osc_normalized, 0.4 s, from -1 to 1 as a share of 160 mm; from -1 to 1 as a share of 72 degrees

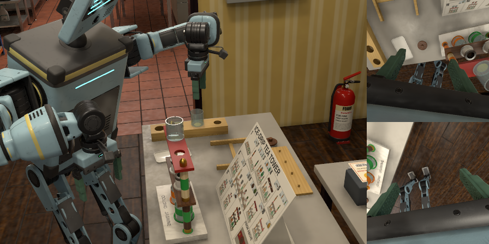R 420 -270 316, 0 0 -100, -10 -100 0, 110. L 368 264 369, 0 0 -100, 35 -94 0, 78. Base. Camera 1239 -924 1055, -55 68 -48, 80 60 -6

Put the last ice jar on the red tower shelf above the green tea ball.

[0.000, 0.000, 0.000, 0.000, 0.000, 0.000, -1.00, -0.233, 0.510, -0.290, -0.002, 0.001, 0.073, -0.41, 0.000, 0.000, 0.000]
